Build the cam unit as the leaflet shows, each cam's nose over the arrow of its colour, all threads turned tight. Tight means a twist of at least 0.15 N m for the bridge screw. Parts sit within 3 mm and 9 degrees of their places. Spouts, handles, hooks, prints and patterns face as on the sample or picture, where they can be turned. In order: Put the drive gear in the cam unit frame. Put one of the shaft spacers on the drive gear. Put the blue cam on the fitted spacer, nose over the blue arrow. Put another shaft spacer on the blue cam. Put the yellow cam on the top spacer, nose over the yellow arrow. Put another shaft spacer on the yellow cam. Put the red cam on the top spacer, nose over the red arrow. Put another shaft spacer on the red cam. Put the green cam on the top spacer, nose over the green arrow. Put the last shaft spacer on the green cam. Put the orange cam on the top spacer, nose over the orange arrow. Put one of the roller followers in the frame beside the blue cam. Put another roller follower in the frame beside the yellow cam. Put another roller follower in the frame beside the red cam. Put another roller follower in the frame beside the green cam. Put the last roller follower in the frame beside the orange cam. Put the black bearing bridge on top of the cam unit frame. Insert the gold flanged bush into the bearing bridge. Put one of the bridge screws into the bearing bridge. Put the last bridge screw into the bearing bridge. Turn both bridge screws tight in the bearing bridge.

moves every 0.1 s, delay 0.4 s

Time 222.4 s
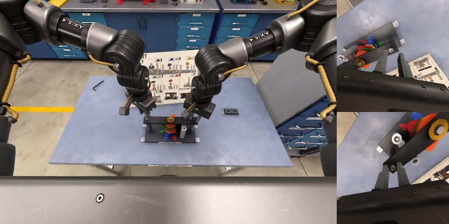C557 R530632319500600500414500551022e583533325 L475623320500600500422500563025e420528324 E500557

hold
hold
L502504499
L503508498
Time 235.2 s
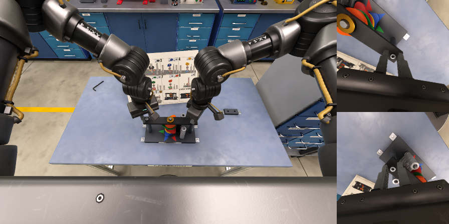C557 R530633318500600500451500413022e583536325 L476633319500600500414500450023e431521323 E500557

R500500500500444500500 L500499500501443500500
R500500499500443500500 L499500500501443500500e498503501
R500500500500443500500 L500500500500443500500
R500500500500443500500 L500500500500443500500
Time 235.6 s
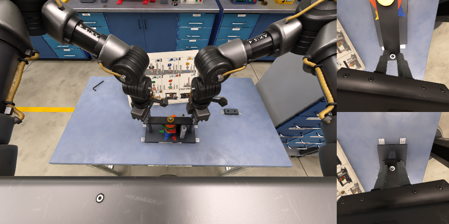C557 R530633318500600500529500404022e583534325 L476633319500600500476500403023e429524323 E500557

R500500500500443500500e496493499 L500500500500443500500
R500499500500443500500 L500500500500443500500
R500499500500443500500 L500500499500443500500e498504501
R500500499500443500500 L499500499500443500500
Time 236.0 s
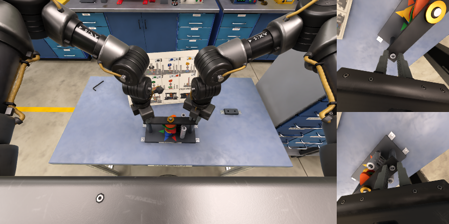C557 R530633318500600500589500455022e582533325 L476633319500600500554500416023e428526324 E500557

R500500500500443500500 L500500500500443500500
R500500500500443500500 L501500500500443500500e498505501
R500500500500443500500 L500500500500443500500
R500500500500443500500e498494499 L500500500500443500500
